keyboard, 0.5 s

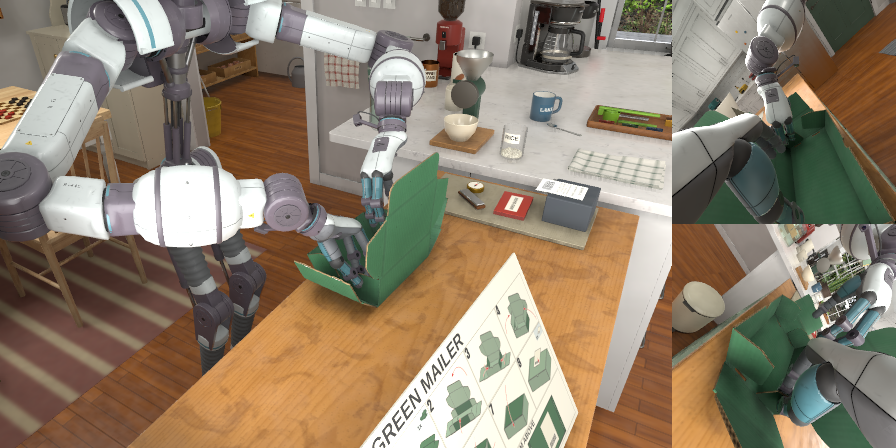R 35 665 872, 39 88 -29, 59 0 81, 0, tips 19 48 153, 28 65 155, 6 66 154. L 99 587 1021, 18 97 -17, 40 9 91, 90, tips 21 -3 153, 29 -113 155, 6 -113 154. Base. Camera 725, -1 52 85, 100 2 0

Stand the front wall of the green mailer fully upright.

L> a20 f5 w29 k8 q18 j2
